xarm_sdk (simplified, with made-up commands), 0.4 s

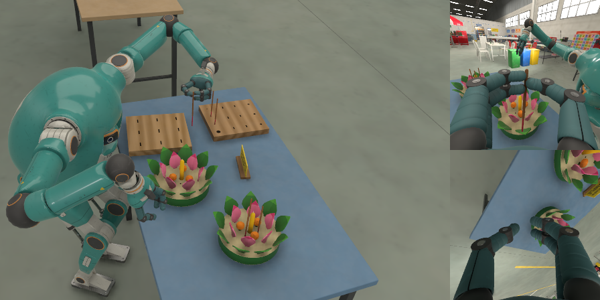R 462 -402 1012, 27 30 -91, 22 90 36, 17, tips 0 -18 146, 12 16 146, -12 17 146. L 429 115 1073, -2 -100 1, -100 2 1, 0, tips 0 10 129, 12 -7 131, -12 -7 130. Base. Camera 783 -1255 2024, -12 75 -65, 97 22 8
right.set_servo_cartesian([462.3, -402.2, 1011.9, 158.2, 10.3, 162.0])
right.set_gripper_position(116)
right.move_thumb(0.0, -17.8, 145.9)
right.move_index(11.5, 16.3, 146.4)
right.move_middle(-11.5, 16.8, 146.2)
left.set_servo_cartesian([429.1, 115.2, 1073.2, 59.9, -89.3, 29.1])
left.set_gripper_position(0)
left.move_thumb(0.0, 10.1, 129.3)
left.move_index(11.5, -6.6, 130.6)
left.move_middle(-11.5, -6.9, 129.9)
base.move(0.0, 0.0, 0.0)

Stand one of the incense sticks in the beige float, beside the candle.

right.set_servo_cartesian([462.4, -402.4, 1011.2, 158.2, 10.2, 162.0])
right.set_gripper_position(117)
right.move_thumb(0.0, -17.0, 145.9)
right.move_middle(-11.5, 16.9, 146.2)
left.set_servo_cartesian([435.3, -2.9, 1080.8, 65.9, -89.2, 12.8])
left.move_thumb(0.0, 7.1, 127.1)
left.move_index(11.5, -3.4, 128.4)
left.move_middle(-11.5, -5.7, 128.8)
base.move(-0.1, 0.0, 0.0)
